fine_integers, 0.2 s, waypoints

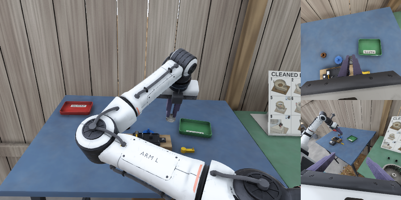R 334 -53 247, 31 78 -54, 77 -54 -34, 128. L 448 477 111, 42 15 -90, 34 -94 0, 12. Camera -232 334 520, 84 28 -46, 34 -94 6
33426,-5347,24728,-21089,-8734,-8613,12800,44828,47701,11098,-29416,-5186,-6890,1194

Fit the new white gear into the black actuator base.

33424,-5357,24724,-21101,-8731,-8622,12800,40492,51107,11106,-29346,-5405,-6746,2
